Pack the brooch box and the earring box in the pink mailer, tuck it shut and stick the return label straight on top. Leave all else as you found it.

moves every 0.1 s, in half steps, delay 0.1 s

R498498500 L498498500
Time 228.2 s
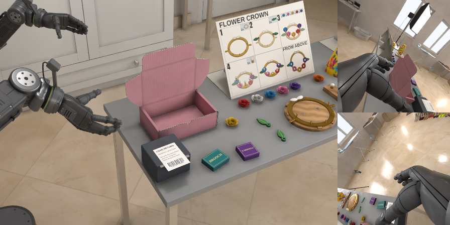C540 R459661448568534565553538424081t513490603i518589604m503590605r489590602l476588586e380641373 L415676568563528427425497434080t513510603i518411604m503411605r489410602l476412586e315715598

R498500500502500500500
R496506502508500505500
R491514507517498511500e498508496 L498500500
R485524515530496522500e497514492
R478534522548496534500e495522488
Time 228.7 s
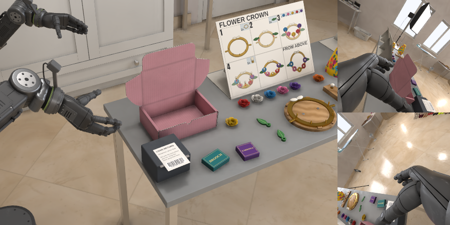C540 R459662448567533566553542426081t513490603i518589604m503590605r489590602l476588586e380642373 L415676568562528427425497434080t513510603i518411604m503411605r489410602l476412586e315715598

R469540534563496543500e497534486
R463538545580496554500e497542484
R454530557596496563500e497550482
R449516568611496572500e499558482
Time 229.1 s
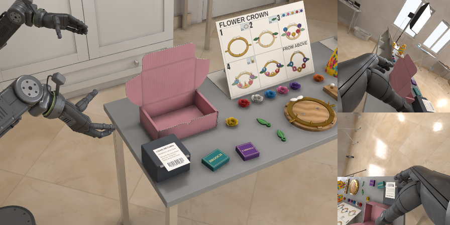C540 R455668454560524577541573446081t513490603i518589604m503590605r489590602l476588586e379646371 L415676568562528427425497434080t513510603i518411604m503411605r489410602l476412586e315715598

R448494576624500581500e505566484
R452470579636502592500e511574489
R463446571643506603500e518580495
R478428561650508613500
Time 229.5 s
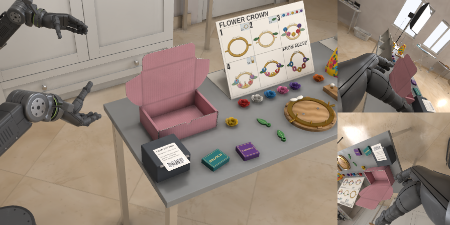C540 R447668466556493583502600507081t513490603i518589604m503590605r490590602l476588586e379656368 L415676568562528427425497434080t513510603i518411604m503411605r489410602l476412586e315715598

R498418548651512625500
R522422534648514635500e543588517
R545438521642514645500e550584528
R561464519633512652500e552572532
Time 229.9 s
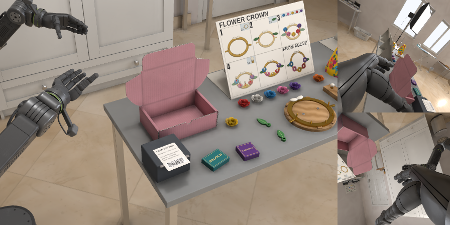C540 R446655474574473561453544576081t513490603i518589604m503590605r490590602l476588586e383669369 L415676568562528427425497434080t513510603i518411604m503411605r489410602l476412586e315715598

R568498523621512659500e557568540
R566534535604510664500e562560551
R552570550586508667500e562550555
R531598568566504665500e562540557
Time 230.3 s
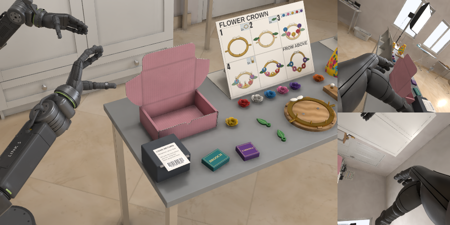C540 R457653476588509547466442574081t513490603i518589604m503590605r490590602l476588586e392679375 L415676568563528427425497434080t513510603i518411604m503411605r489410602l476412586e315715598

R502612580548502660500e560524557
R474618586531500651500e558514558
R448616586516498640500e554508558
R428608579503494627500e548504556
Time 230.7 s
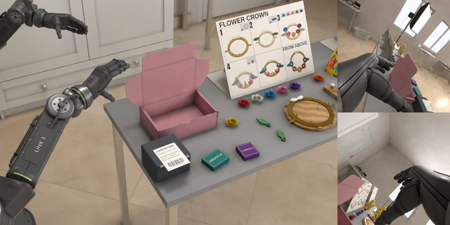C540 R459672489555561558536421549081t513490603i518589604m503590605r490590602l476588586e402685384 L415676568563528427425497434080t513510603i518411604m503411605r489410602l476412586e315715598

R417596568492492612500e544496553
R414580554487492595500e537494547
R417564540482492579500e531492540
R426548529483494561500e525490536
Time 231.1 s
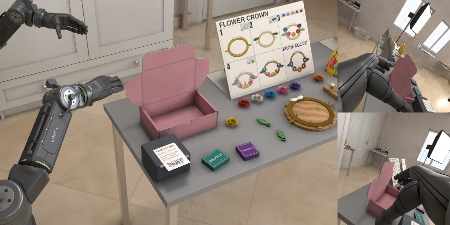C540 R444691502499582558578465552081t513490603i518589604m503590605r490590602l476588586e411685394 L415676568563528427425497434080t513510603i518411604m503411605r489410602l476412586e315715598

R441534518485494545500
R459520511490496529500
R478510504493498516500
hold
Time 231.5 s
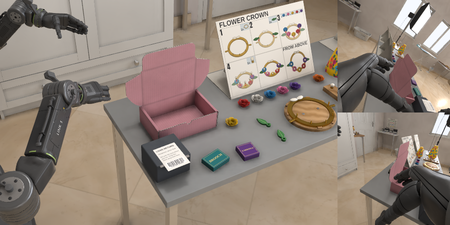C540 R435697505477583551582488556081t513490603i518589604m503590605r490590602l476588586e413684397 L415676569563528427425497434080t513510603i518411604m503411605r489410602l476412586e315715598

hold
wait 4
R496498498
hold
hold
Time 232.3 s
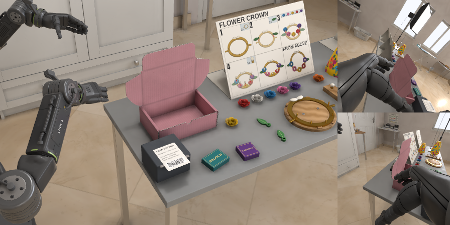C540 R434697505475583550582491556081t513490603i518589604m503590605r490590602l476588586e413684397 L415676568562528427425497434080t513510603i518411604m503411605r489410602l476412586e315715598

hold
hold
B500499501
B500496503
B501491507
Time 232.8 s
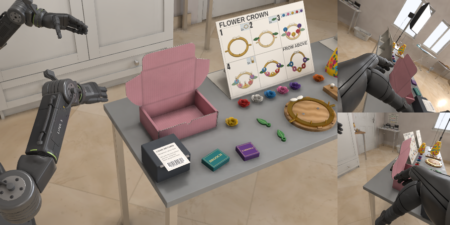C540 R433697505475583550582491556081t513490603i518589604m503590605r490590602l476588586e414684397 L415676569563528427425497434080t513510603i518411604m503411605r489410602l476412586e315715598

B501487510
B501483513
B501479515
R498498498 B502475518
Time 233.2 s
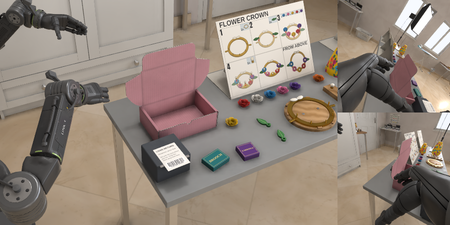C540 R435697503473583549581491559081t513490603i518589604m503590605r490590602l476588586e419684395 L414676566565528429427497432080t513510603i518411604m503411605r489410602l476412586e314715592

B502471521
B502468525
B503464528
B503460530
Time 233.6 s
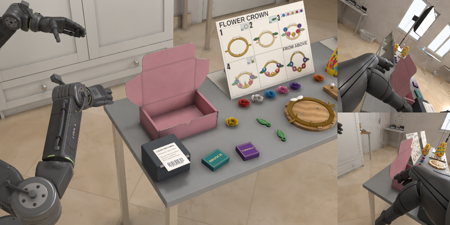C540 R438697500471583548577491563081t513490603i518589604m503590605r490590602l476588586e427684392 L414676562569528433431497428080t513510603i518411604m503411605r489410602l476412586e312715583

B503457532
B504454535
B505450537
B505447540
